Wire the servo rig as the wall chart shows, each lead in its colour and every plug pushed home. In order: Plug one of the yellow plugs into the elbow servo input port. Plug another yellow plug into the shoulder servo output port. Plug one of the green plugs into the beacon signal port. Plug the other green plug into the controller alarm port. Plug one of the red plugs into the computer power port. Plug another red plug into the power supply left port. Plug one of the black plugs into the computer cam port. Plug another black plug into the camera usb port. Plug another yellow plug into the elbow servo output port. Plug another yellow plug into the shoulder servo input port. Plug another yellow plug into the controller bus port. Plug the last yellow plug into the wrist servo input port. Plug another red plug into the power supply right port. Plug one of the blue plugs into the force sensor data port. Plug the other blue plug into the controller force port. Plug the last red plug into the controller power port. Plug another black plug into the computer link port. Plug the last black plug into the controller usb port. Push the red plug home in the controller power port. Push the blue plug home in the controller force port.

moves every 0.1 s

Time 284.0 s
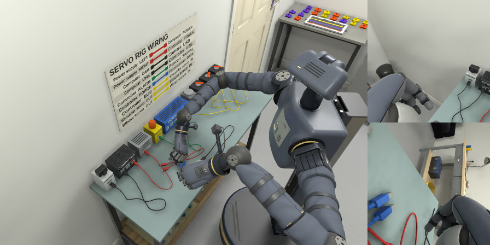C547 R483773443442575468549500413012t515527625i515565625m506543575r490540566l479539560e547725538 L499698377479588542592503539009t516470624i515436625m506457574r490460566l478461559e584674306

R488508500
R477515500
R477516500
R482512500
R491506500
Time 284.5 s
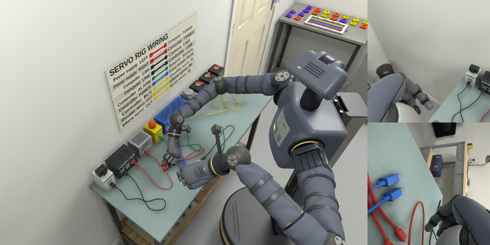C547 R474779443442575468549500413012t515527625i515565625m506543575r490540566l479539560e545729531 L499698377480588542592503539009t516470624i515436625m506457574r490460566l478461559e584674306

R498501500
hold
hold
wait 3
R500499500
hold
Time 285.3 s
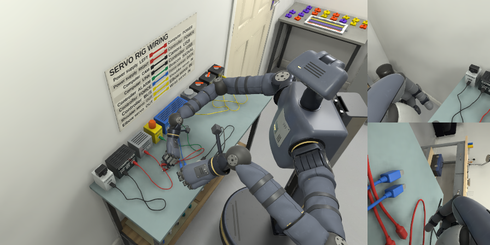C547 R473779443442575468549500413012t515527625i515565625m506543575r490540566l479539560e544730531 L499698377479588542592503539009t516470624i515436625m506457574r490460566l478461559e584674306

hold
hold
R503511500499499500500
R506520501499498500500
R505521501500498500500
R502517501
